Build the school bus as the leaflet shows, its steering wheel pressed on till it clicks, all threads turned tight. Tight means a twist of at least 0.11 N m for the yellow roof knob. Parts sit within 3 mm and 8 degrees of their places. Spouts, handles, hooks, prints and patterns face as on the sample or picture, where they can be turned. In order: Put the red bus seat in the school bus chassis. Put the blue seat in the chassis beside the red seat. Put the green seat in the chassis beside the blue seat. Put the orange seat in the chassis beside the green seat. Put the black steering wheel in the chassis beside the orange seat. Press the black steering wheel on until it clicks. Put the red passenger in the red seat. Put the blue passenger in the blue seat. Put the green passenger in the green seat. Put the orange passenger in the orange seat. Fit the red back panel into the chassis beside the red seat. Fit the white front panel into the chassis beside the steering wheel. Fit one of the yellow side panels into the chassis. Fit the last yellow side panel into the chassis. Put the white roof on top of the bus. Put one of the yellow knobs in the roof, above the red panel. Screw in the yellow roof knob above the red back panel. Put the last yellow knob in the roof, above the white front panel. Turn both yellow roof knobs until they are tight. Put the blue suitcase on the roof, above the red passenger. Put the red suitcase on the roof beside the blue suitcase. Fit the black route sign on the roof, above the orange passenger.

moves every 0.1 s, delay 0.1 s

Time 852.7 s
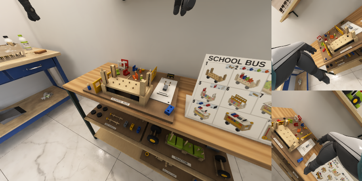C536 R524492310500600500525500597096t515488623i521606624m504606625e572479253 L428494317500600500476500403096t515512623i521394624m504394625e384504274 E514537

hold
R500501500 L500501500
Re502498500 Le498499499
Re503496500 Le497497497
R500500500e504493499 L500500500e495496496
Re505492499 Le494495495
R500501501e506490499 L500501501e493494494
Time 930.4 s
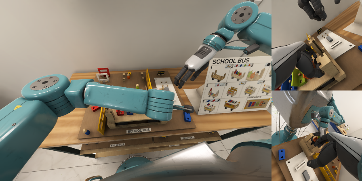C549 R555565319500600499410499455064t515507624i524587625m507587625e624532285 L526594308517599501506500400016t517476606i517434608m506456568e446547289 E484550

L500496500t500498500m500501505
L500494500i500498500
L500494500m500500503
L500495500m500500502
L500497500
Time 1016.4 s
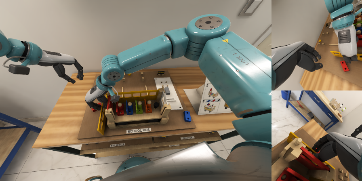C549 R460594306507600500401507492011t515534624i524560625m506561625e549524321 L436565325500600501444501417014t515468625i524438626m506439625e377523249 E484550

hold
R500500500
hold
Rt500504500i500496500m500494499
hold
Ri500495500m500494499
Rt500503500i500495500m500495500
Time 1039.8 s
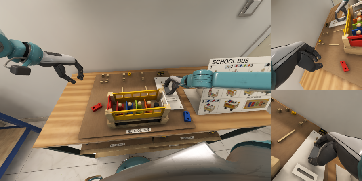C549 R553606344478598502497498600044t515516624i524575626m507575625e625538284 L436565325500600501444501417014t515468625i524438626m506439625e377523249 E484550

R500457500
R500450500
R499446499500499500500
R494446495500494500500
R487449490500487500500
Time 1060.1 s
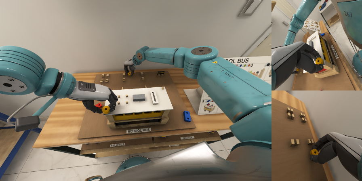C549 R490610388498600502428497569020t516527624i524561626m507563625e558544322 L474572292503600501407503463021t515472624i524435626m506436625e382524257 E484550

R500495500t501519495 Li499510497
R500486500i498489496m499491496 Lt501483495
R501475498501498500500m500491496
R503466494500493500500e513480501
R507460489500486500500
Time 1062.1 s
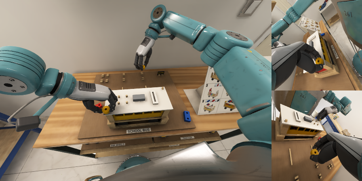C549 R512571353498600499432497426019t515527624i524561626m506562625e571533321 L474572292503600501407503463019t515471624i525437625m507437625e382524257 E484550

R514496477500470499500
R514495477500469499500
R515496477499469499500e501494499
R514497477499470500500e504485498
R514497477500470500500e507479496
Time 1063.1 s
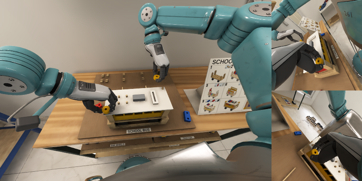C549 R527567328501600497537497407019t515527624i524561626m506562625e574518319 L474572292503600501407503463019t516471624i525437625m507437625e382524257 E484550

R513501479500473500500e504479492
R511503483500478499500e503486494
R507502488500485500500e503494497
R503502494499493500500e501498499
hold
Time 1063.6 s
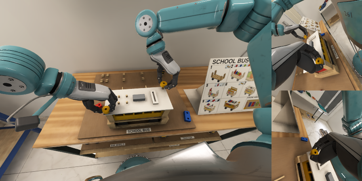C549 R533568319502600498570498429019t515527624i524561626m506562625e576509315 L474571292503600501407503463019t516471624i525436625m507437625e382524257 E484550

hold
hold
hold
R500502501501500500500
R500504501
R500504501501500500500
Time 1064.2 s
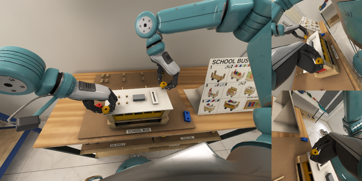C549 R533569320502600498571497429019t515527624i524561626m506562625e576509315 L474572292503600501407503463019t516471624i525437625m507437625e382524257 E484550

R500504500
R500506500 Lt503483495m499509497
R500506500
R500504500
R500503500
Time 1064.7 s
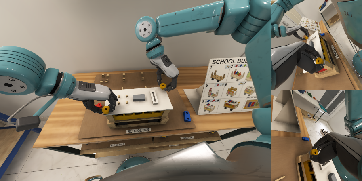C549 R533571320502600499571498429019t515527624i524561626m506562625e576510316 L474572292503600501407503463019t516472624i525437625m506438625e382524257 E484550

hold
hold
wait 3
R499500500500510500500 L500500499500510500500
R498499500499522500500 L499500500499521500500
R498500501499533500500e512501497 L499500500499533501500
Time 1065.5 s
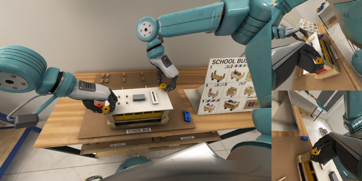C549 R533572320502600499563498423019t515527624i524561626m506563625e577511316 L474572292503600501404503472019t517471624i525436625m506438625e382525258 E484550

R499500501500541500500 L499500500500542501500
R499500501500548500500 L499500500500549500500
R499500501500553500500e535504487 L499500500500552500500t500484495i498510497e531511532
R500500501500555500500e543510483 L499501500500554500500
R500500501500555500500 L499501500500554500500
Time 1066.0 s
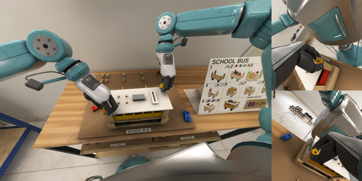C549 R532572320501600497486497401019t515528624i524561626m506563625e589512312 L474572292502600498415503552019t516471624i525436625m506437625e392533270 E484550

R500500501500555501500t503518494 L499501500500554500500
R500500501501555501500 L499500500500554501500e545498526
R500500501500554500500 L499500500501555501500e544482521
R501500501500554500500 L500500500501554501500e539464513
R501500501500552501500e532515467 L499500501501551501500e536458507
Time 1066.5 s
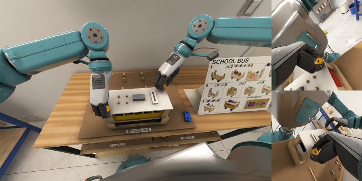C549 R532572320499600498410498457019t515529624i524562626m506563625e611518298 L474572291500600497498503600019t516471624i524437625m506437625e414532284 E484550

R501499500501547501500 L499500500500546500500e531460502
R501499501500538501500e516515481 L499501500500537500500e523466499
R500499501500527501500 L499500500500527500500e516478498
R500499501501515500500 L500500500500515500500
hold
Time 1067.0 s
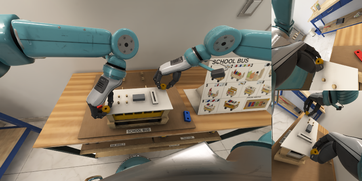C549 R532572320497600499403497524019t516529624i524562626m506563625e622524286 L474572292498600498561503579019t516472624i524438625m506438625e429514285 E484550

hold
R501499501500500500500
hold
hold
hold
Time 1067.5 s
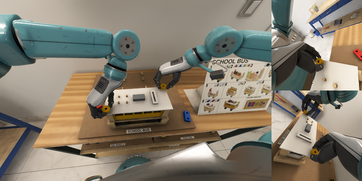C549 R532572320497600499404497527019t516528624i524562626m506563625e623524285 L474572292498600498562503578019t516472624i524438625m506438625e430514285 E484550

R500499501t501509498i499494498m500495498 L500499500t500491498i499504499m500504498
Rt500499500i500499500m500499500 Lt500501500i500501500m500501500
Ri500501500m500501500 Li500499500m500499500
R500499500501499500500t500499500i500502500m500502500 L500499500500499500500t500501500i500498500m500498500
R500499500501497500500t500499500i500502500m500502500 L500499501500498500500t500501500i500498500m500498500
R500499500500495500500t500498500i500503500m500503500 L500500501500496500500t500502500i500497500m500497500
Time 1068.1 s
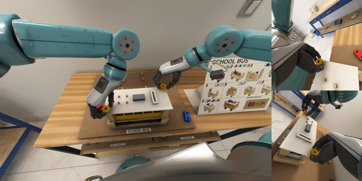C549 R532572320497600500403497525024t516526624i524564626m506565626e623524285 L474572291498600498562503579024t516475624i524436626m506436626e429514285 E484550

R500500500500489499500t500496500i499506500m500505500 L500500500500490500500t500503500i500497500m500496500
R500500500500482499500t499497500 L500500500500482500500t500502500
R500501500500472500500t499499500 L499500500500473500500t499500500i500497500m500496500e486499497
R500501501500463500500i500501499 L500501500500465500500t500499500
R500500501500454500500t500501500 L500500500500457500500e474499493
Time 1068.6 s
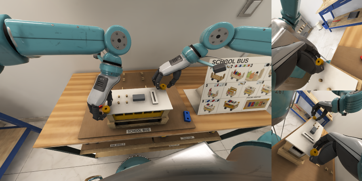C549 R532572320497600499400497492032t515523624i523570626m506570626e620523289 L474572292499600498533503594030t515477624i524431626m506431626e426514285 E484550

R499500501500449500500 L499500500500452500500i499499500e469496488
R498500500500447500500 L499500500500451500500
R499500500500446500500e459492533 L499500500500450500500e457506483
R500500500500446500500 L499500500500450500500
R499500500501446499500 L499500499500450499500e460496472
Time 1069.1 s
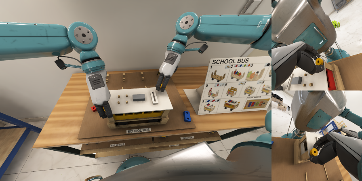C549 R532571320499600497448497415031t515524624i524570625m506570626e604519305 L474572292500600497448502585031t515476624i524430626m506430626e409514278 E484550

R499500500501446499500 L500500499500450499500
R500500500501447500500e461495517 L500499499500450500500e471481466
R500501500500447500500 L500499500500450500500
R500500500501447499500e467484506 L500499500500450500500e488466465
R500500500501450499500e471476501 L500500499500453499500
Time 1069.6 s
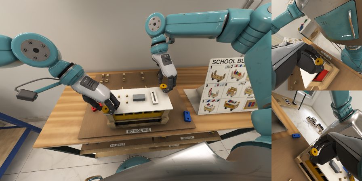C549 R532571320501600497543497410031t515524624i524570625m506570626e583517316 L473572291502600499401502510031t515476624i523430626m506430626e392507262 E484550

R500499499500455500500e479478498 L501499499501457499500e516451473
R500500499500464500500e486483497 L502499500501466499500
R501501500500474500500e491486496 L502499500500475499500e532458484
R500500501500485500500 L500499501499485500500
hold
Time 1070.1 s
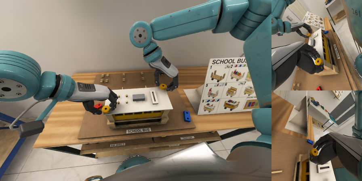C549 R532572320503600499590497456031t515524624i524570625m506570626e573507316 L474571291502600501414503450031t515476624i523430626m506430626e401483249 E484550

L500500500500499500500
R500500500
hold
hold
R501501500t500502500i500499500m500497499 L500501501500501500500t500498500i500503500m500503500
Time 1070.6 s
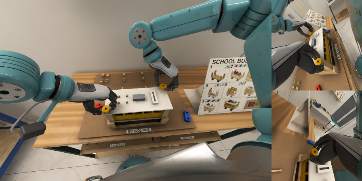C549 R532571320503600499591497458031t515524624i524570625m506570626e572507315 L474571291502600501415503448031t515476624i523430626m506430626e404480247 E484550

R502502500500501500500t500505500i500496500m500494499 L500502502t500496500i500505500m500506500e494507504
R502501500499502500500 L500501502500502500500t500496500i500505500e491509504
R500500500499502500500t500504500i500496500m500495500 L500500501500502500500t500496500i500506500m500506500e490510503
R500500500500504500500t500499500i500496500m500496500 L500500500500504500500t499501500i500501500m500506500
R500500500500506500500i500496500m500501500 L500500500500506500500t500496499i500503499m500502499
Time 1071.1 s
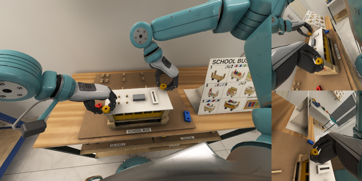C549 R533572320503600499589497455024t515526625i524566625m506565625e573507315 L474572292502600501413503450023t516473625i524435626m506436626e401484249 E484550

R500500500500513500500i500496500 L500501500500513500500t501489497i499505498m500504497
R500501500500522500500t500503500i500501500m500499500 L500501500500522500500t501486497i499506498m500505497
R500501500500532500500t501510498i500498499m500495499e509501498 L499500500500532500500e476554520
R500500501500541500500t501512497i499496498m500494498 L500500500500541500500t500487497i499506499e489548524
R501500501500548500500t501509498i499496499 L500500500500548500500i499507498m500507497
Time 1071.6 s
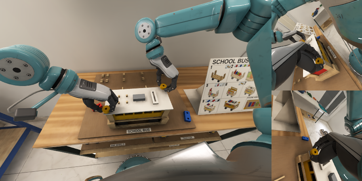C549 R533572320502600498565497424021t515527624i524564625m506564625e575508315 L474572292502600500401502487020t516471624i524435625m506436625e389503255 E484550

R501500500500552500500t501510498i499495499m500494498e528504493 L500501500500553500500t500486496i499509498m500508497e517532535
R501499500500553500500t502511497 L500501500500554500500t500484495i499510497m500509496
R501499500500553501500t502513496i499494498m499493497e544518487 L500500500500554500500t500483495e536515535
R501500500500554501500t503515496i499493498m499492497 L500500500500554500500
R502500500500554501500t502516495i499492497m499491496 L500501500500554500500e543505529
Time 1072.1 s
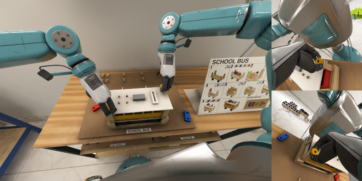C549 R533572320500600497475497403020t515529624i524563625m506564625e591512311 L474572292502600498433503574019t516471624i524436625m506437625e399519273 E484550

R501499500500553500500 L500501500500554500500
R501499500500553500500e543516469 L500500500501554501500e544495519
R501500500500554500500 L500500500501554501500e541492514
R501499499501554501500 L500500500501553501500e536489509
R501499499501550501500 L500500500500550500500e532481504
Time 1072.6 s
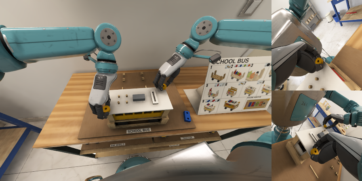C549 R533572320498600498405498467019t515530624i524564625m506564625e614520296 L474572292500600497525503597019t516471624i524436625m506437625e421519284 E484550

R501499499501546501500e521515475 L500500500500546500500e528476498
R500499499501537500500 L500500500500537500500e520478497
R500499500501526501500 L500500500500526500500
R500499500501514500500 L500500500500514500500
hold
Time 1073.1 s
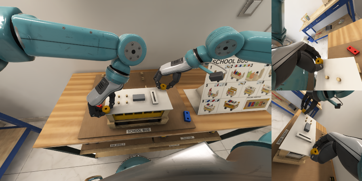C549 R533572320497600501406497533019t515529624i524564625m506564625e623525285 L474572292498600498580503560019t515471624i524436625m506437625e432510285 E484550

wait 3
Lt502483495m500508497
hold
R501498500
hold
hold
R500498500t502511497i498493498m500493497 L499499500501500500500t501487496i498507498m500506498
R499497500499500500500t500504499i499498499m500498499 L499499499t500496499i499502499m500502499
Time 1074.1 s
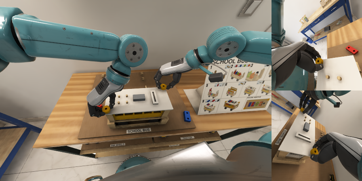C549 R533572319497600501406497535019t515529624i524564625m506564625e624525284 L474572292498600498581503559019t516471624i524436625m506437625e433511285 E484550

Rt500499500i500501500m500501500 Lt500501500i500499500m500499500
R500498501500499500500t500499500 L500499499500499500500t500501500
R500499500500498500500t500499500i500502500m500502500 L500499499500498500500t500501500i500498500m500498500
R500500499500496500500t500498500i500502500m500503500 L500500500500495500500t500501500i500497500m500497500
R500501500500489500500i500503500 L500500500500488500500t500503500i500496500m500496500
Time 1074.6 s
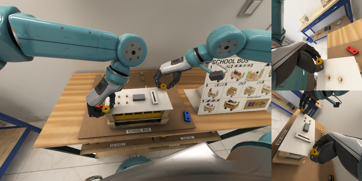C549 R533571320497600500406497533024t515527624i524566625m506566625e623525285 L474572291498600499579502561025t515474624i524434625m507435625e432510284 E484550

R500501500500480500500i500501500 L500500500500480500500e495500499
R500500500500469500500t500499500i500501500m500502500 L499500500500470500500i500498500m500498500
R500500500500461500500t500499500i500501500 L499500501500461500500t500501500e485500497
R499500501500453500500m501502500 L499500500500453500500t500499500m500499500
R499500501500447500500t500499500 L500500500500448500500
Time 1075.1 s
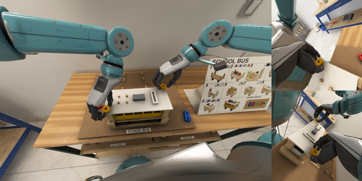C549 R533572319498600499402497482028t515525624i524569625m506569625e620523290 L474572292498600498538502592031t515477624i524431625m507431625e428511284 E484550

R499500501500444500500i500501500e463492536 L499500500500446500500e459514492
R499500500501444500500 L499500500500445500500
R499500500501445500500e456492531 L499500500500445499500
R499500500500445500500 L499500500500445499500
R500500500500445499500e455493523 L499500499500445500500t500501500
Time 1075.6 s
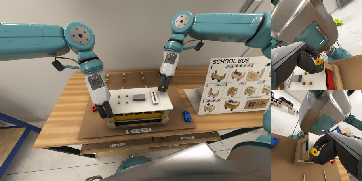C549 R533571319499600497463497407030t515524624i524570625m507570625e601519307 L474571291501600498443502582030t515476624i524430625m507430625e407514277 E484550

R500501500501444499500 L500500499500445500500
R500500499501444500500e463495513 L500499499500445499500e472477462
R500501500501445500500e466485507 L500499499500445499500
R500500500501449500500e471476501 L500499499500449500500
R500499499501453499500e478480499 L501499499500453500500
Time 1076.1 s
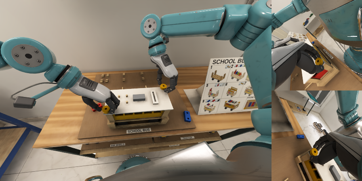C549 R532571320502600498559497419030t515524624i524570625m507570625e580515316 L474572291502600499400502495031t515476624i524430625m507430625e391504259 E484550

R500500500500462499500e484482497 L501499500501462500500
R501501500500472500500 L501499500501472499500
R500500500500485500500e496493498 L500499500500484499500
R500500500500495500500
L500500501500499500500
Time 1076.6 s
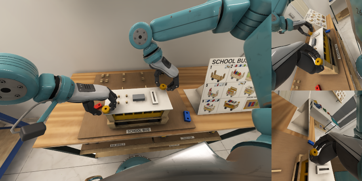C549 R532571320503600499591497460030t515524624i524570625m507570625e572507316 L473571291503600501416503446031t515477624i524430625m507430625e407478247 E484550

hold
hold
L500500500
Rt500501500i500499500m500498500 Lt500497500i500502500m500503500
Rt500504500i500497500m500495500 L500501501t500495500i500505500m500505500
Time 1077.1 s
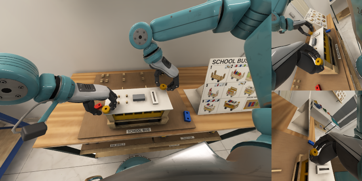C549 R532571320503600500591497460030t515524624i524570625m507570625e573507315 L474572291503600501416503446031t515476624i524431625m507430625e408477246 E484550

R501501500 L501501502501501500500t500495500m500505500
R501501500499501500500i500497500m500495500 L501501502501502500500t500495500i500505500m500506500e494505503
R500501500499502500500t500498500i500496500m500495500 L500500501500503500500t499500500i500505500m500506500e490508503
R500500501500504500500m500495500 L500500500500504500500i500506500m500500499e488510503
R500500501500506500500i500496500m500500499 L500501500500506500500t500493498i499503499m500503498
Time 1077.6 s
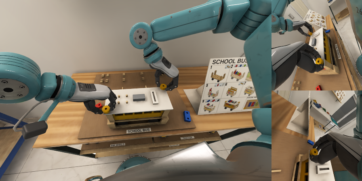C549 R533572319503600499591497458023t515526624i524565625m507564626e573507315 L474572292503600502414503449022t515474625i524436626m507436626e406479247 E484550

R500500501500513500500i500496500m500501499 L500501500500513500500t501485496i498505498m499506497
R499500500500521500500i500496500 L499500500500521500500t502481495i498506497m499508497
R499501501500532500500t501505499i499499499m500496499e508501499 L499500501500531500500e465559521
R500501500500541501500t501511498i498496498m499493498 L499500501500541500500t501482495i499508497m500508497
R500500500500548501500t502517496i498493498m499490497e521503495 L500500501500548500500t500482494i499509497e496549532
